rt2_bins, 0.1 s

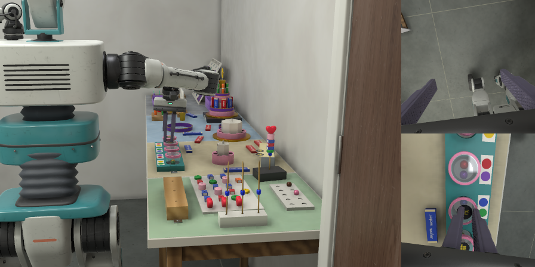R 518 -369 69, 1 7 -100, 11 99 7, 16. L 406 172 312, 0 0 -100, 0 -100 0, 128. Base. Camera -1341 -281 556, 96 -11 -24, -12 -99 0

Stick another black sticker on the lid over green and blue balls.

0 128 128 135 128 128 128 211 128 128 128 128 128 128 0 128 128 128
